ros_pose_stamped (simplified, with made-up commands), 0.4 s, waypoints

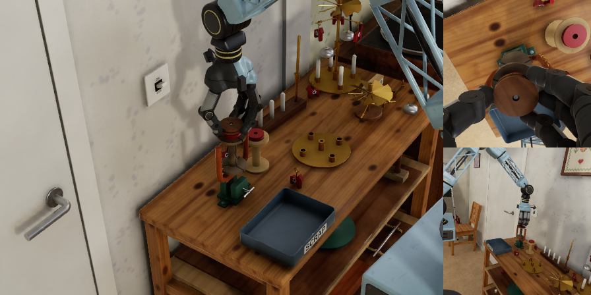R 699 -1 228, 0 -1 -100, -31 -95 1, 52, tips 0 -40 176, 30 20 179, 0 36 178, -30 15 180. Camera -301 1046 1223, 57 -57 -59, -73 -68 -4
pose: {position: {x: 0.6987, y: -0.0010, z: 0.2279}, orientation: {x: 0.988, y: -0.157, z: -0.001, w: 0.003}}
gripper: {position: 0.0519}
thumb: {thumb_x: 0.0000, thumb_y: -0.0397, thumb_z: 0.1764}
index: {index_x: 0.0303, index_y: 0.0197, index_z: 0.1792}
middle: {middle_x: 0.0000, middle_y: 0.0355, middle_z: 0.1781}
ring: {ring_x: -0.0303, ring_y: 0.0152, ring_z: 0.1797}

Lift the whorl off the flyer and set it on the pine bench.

pose: {position: {x: 0.7013, y: -0.0013, z: 0.2276}, orientation: {x: 0.973, y: 0.231, z: 0.000, w: 0.002}}
gripper: {position: 0.0345}
thumb: {thumb_x: 0.0000, thumb_y: -0.0093, thumb_z: 0.1674}
index: {index_x: 0.0303, index_y: 0.0023, index_z: 0.1731}
middle: {middle_x: 0.0000, middle_y: 0.0212, middle_z: 0.1751}
ring: {ring_x: -0.0303, ring_y: -0.0019, ring_z: 0.1725}
